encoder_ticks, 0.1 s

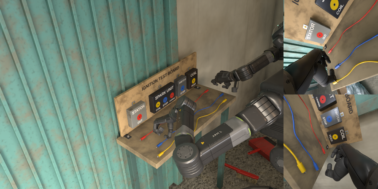R joints 90 43 -98 127 22 -85 59, 502 -151 69, 38 -38 -84, 89 41 21, 11, tips 18 28 106, 18 66 108, 6 44 74, -10 40 66, -21 39 60. L joints 43 71 -40 128 33 -95 47, 426 398 50, -9 39 -91, -98 -19 2, 11, tips 18 -28 107, 18 -65 108, 6 -44 74, -10 -40 66, -21 -39 60. Torso joints 218. Base. Camera -371 1054 925, 70 -50 -52, -63 -77 -10
3076,2532,929,3492,2295,1076,2724,11,18,28,106,18,66,108,6,44,74,-10,40,66,-21,39,60,2532,2853,1588,3504,2428,972,2587,11,18,-28,107,18,-65,108,6,-44,74,-10,-40,66,-21,-39,60,218,0,0,2048

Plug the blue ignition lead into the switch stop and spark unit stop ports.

3048,2443,940,3430,2358,921,2779,12,18,28,106,18,66,108,6,44,74,-10,40,67,-21,39,60,2511,2841,1542,3522,2323,964,2575,11,18,-28,107,18,-65,108,6,-44,74,-10,-40,66,-21,-39,60,218,0,0,2048
